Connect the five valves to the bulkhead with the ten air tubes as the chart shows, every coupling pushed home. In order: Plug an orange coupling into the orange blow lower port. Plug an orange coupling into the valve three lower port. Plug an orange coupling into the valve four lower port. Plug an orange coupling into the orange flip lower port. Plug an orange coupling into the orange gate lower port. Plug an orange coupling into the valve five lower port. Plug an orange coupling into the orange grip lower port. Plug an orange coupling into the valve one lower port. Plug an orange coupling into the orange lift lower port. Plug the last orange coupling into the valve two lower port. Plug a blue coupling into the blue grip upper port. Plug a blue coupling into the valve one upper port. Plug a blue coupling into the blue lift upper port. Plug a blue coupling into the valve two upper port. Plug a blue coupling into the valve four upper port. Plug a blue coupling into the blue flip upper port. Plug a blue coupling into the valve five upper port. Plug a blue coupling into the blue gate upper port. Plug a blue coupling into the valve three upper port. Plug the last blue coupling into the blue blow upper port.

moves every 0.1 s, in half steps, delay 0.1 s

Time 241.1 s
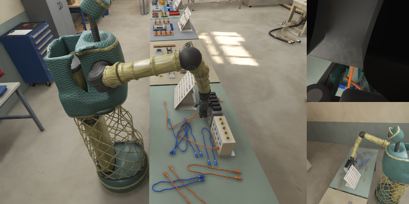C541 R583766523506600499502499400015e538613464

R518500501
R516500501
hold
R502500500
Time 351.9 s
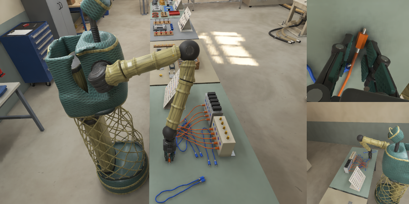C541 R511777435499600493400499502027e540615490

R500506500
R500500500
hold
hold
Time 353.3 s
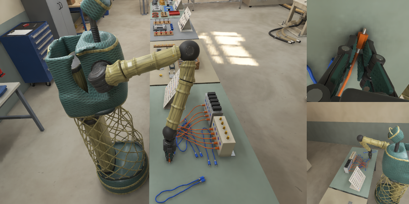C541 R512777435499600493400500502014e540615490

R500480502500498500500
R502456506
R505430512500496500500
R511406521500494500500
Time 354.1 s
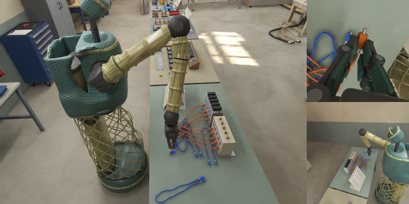C541 R516742443501600493400500493013e521578500

R535396554500474502500
R546424572502462502500e426434574
R562444589502450502500e430436537
R571462602502440500500e442452531
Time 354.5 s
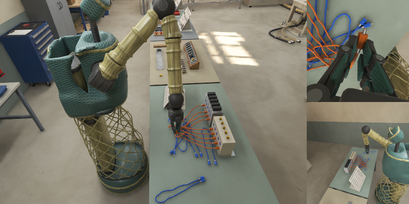C541 R526724458501600493406499467013e505561514

R575470606502436498500e454466530
R576474614502434500500e461470516
R578474614502434500500e467478514
R578476614502434498500e475484511
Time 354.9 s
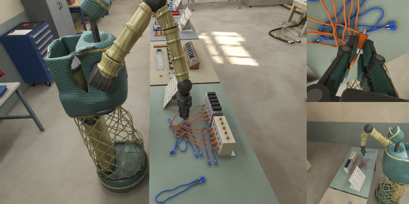C541 R542718481504600494432498426013e496556522

R577476612502434498500e482486501
R577476612502434500500e490490498
R577478612502434500500e501496488
R571496606502444498500e516510493
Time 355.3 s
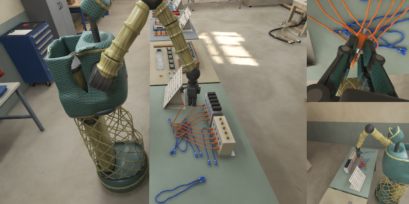C541 R558713505506600497476498403013e493554524

R563520599502454498500
R552552589502468500500
R542580580502482500500
R536600572e567578515
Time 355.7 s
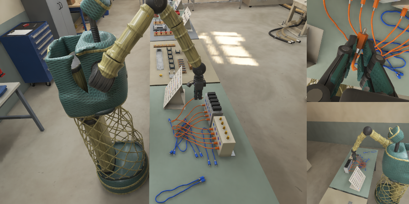C541 R570723525506600499501499400013e502565529

R531612568
R527616559502500498500
R525614557e559596521
R524606547e553592515
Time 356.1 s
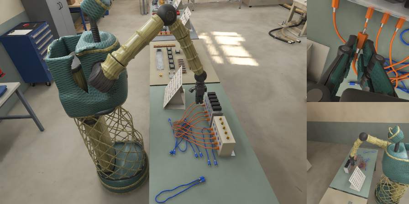C541 R576747539506600500502499400013e515585534

R518596531e541584516
R513578515e532568510
R508556504e524550503
R504534500e514528501
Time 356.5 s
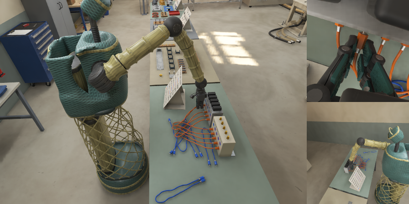C541 R580764543507600500502500400013e522599537

R502518500e508516500
R500508500e502506500
Re500502500
hold
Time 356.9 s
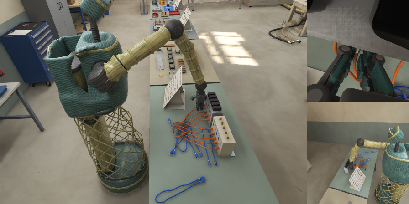C541 R580767543507600500502500400013e523602537

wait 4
R502498500
R504498500
R508500500
R510500500
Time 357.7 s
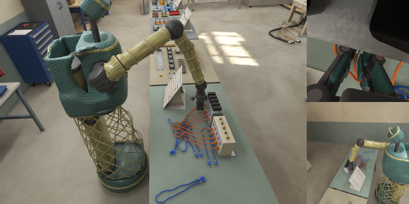C541 R581766543507600500502500400013e523602537

R510500498
R510500498
R510500500
R512500501
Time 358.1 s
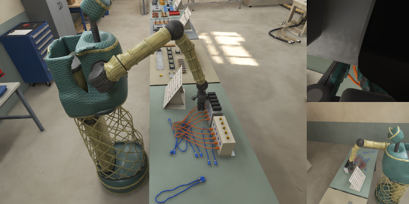C541 R583766543507600500502500400013e524603537

R514500501
R516500501
R518500499
hold
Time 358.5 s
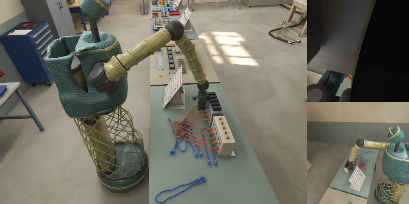C541 R584766543506600500501500400013e524604537

hold
R502500500
hold
hold
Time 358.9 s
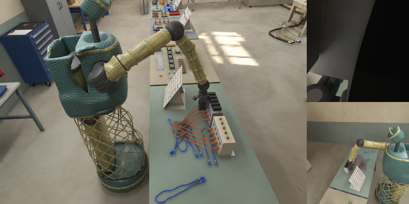C541 R585766543507600500502500400013e524603537

R502500500
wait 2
R504500500
R506498500e502500496
Re502500494
hold
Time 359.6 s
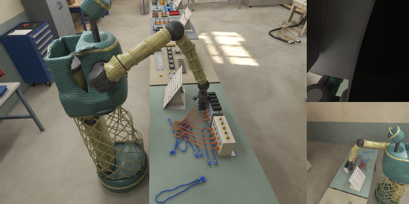C541 R585766543506600500502500400013e525603536

hold
hold
R502500500
R498498500
hold
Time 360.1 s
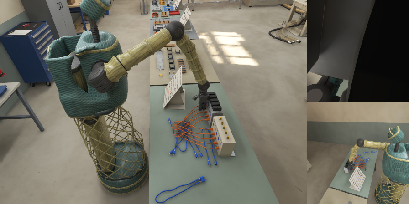C541 R585766543507600500502500400013e525603536

hold
R498498500500500500515
hold
hold
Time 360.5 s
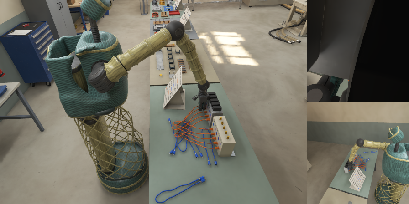C541 R584766543506600500502500400020e525603536

hold
R498496502
R496488502
R490472498500502500500
